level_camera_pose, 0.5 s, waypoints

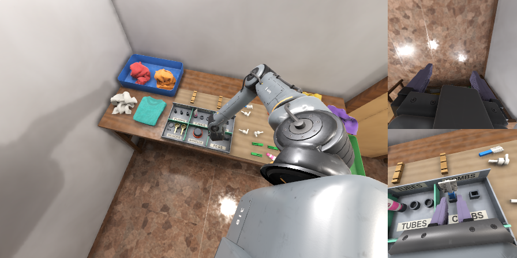R 164 869 467, 19 66 73, 97 -1 -25, 24. L -316 752 -343, 0 100 0, -87 0 49, 94. Base. Camera 931, 0 90 43, 100 0 0
R541717367519566573597499475024 L421688164500600500413500549094 B500500500

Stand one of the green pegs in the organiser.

R551705352529576559594467495028
